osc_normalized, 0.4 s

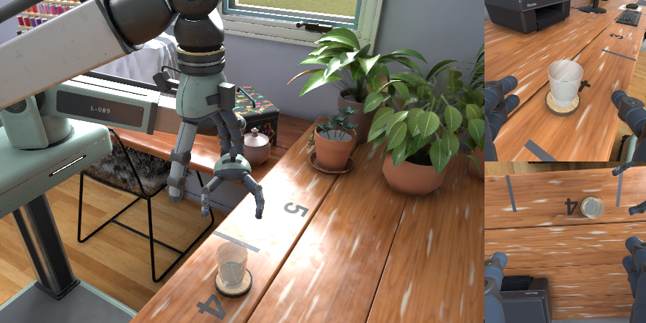R 624 75 381, 0 0 -100, 0 100 0, 126, tips 0 -75 146, 12 74 147, -12 74 147. L 557 254 133, 47 -79 -38, -86 -51 0, 104, tips 0 61 145, 12 -60 147, -12 -60 147. Camera 903 -306 688, -42 73 -54, 87 50 0

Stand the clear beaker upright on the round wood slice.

done
